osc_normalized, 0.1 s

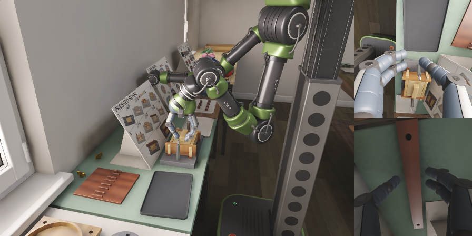R 743 -145 822, -1 0 -100, -100 2 1, 42, tips 0 -30 145, 12 29 146, -12 29 146. L 376 421 1010, 0 0 -100, 100 6 0, 20, tips 0 19 145, 12 -18 146, -12 -18 147. Base. Camera 199 1185 1428, 23 -88 -41, -97 -25 0

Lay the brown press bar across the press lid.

[-0.001, -0.003, -0.019, 0.000, 0.000, 0.000, 0.33, 0.000, 0.000, 0.000, 0.000, 0.000, 0.000, 0.000, 0.000, 0.000, 0.000, 0.000, 0.000, 0.000, 0.000, 0.000, 0.69, 0.000, 0.000, 0.000, 0.000, 0.000, 0.000, 0.000, 0.000, 0.000, 0.000, 0.000, 0.000]
